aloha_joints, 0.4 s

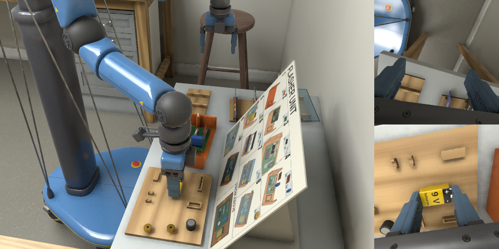R joints 35 8 78 0 -86 -36, 408 -442 31, 0 0 -100, -2 100 0, 47. L joints -15 3 99 0 -103 -67, 443 118 119, 0 0 -100, 99 13 0, 94. Torso joints 807. Base. Camera 542 -1037 695, -14 77 -62, 98 18 0
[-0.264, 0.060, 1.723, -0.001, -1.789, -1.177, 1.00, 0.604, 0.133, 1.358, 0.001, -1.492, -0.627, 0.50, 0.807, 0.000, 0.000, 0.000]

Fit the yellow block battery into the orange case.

[-0.264, 0.060, 1.723, -0.001, -1.789, -1.177, 1.00, 0.605, 0.131, 1.367, 0.001, -1.498, -0.628, 0.40, 0.807, 0.000, 0.000, 0.000]
